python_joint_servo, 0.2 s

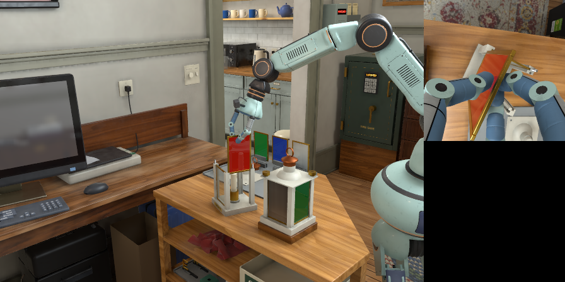R joints 102 35 84 30 46 38, -82 -652 279, 16 -39 -91, -92 -39 1, 0, tips 0 -9 145, 5 4 145, -4 4 145. Torso joints 272. Base. Camera 1260 -651 693, -95 -6 -30, -6 100 -3
arm.servo_j([1.781, 0.606, 1.460, 0.525, 0.796, 0.662])
arm.gripper.move(0.000)
arm.move_thumb(0.000, -0.009, 0.145)
arm.move_index(0.005, 0.004, 0.145)
arm.move_middle(-0.004, 0.004, 0.145)
torso.move(0.272)
base.move(0.000, 0.000, 0.000)

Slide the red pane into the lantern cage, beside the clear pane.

arm.servo_j([1.777, 0.621, 1.478, 0.541, 0.766, 0.643])
arm.gripper.move(0.059)
arm.move_thumb(0.000, 0.029, 0.112)
arm.move_index(-0.036, -0.021, 0.090)
arm.move_middle(0.036, -0.021, 0.091)
